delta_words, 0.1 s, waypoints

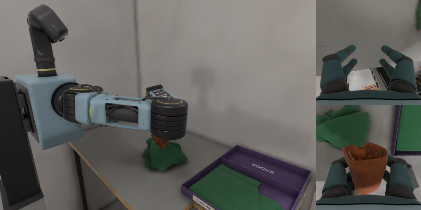R 20 374 764, 16 98 14, 66 0 -75, 23, tips 18 -20 131, 19 19 131, -19 19 131, -19 -19 131. L -356 437 1119, 19 97 -18, 69 -26 -67, 56, tips 18 36 131, 19 -36 131, -19 -36 131, -19 36 131. Base. Camera 574, -1 27 96, 100 3 0

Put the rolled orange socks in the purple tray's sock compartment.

R right 0t500500500i500500501m500500499r500500499 L left 1 down 1 away 1 tipaway 0 open 1t500499500i500501500m500501500 B504498500
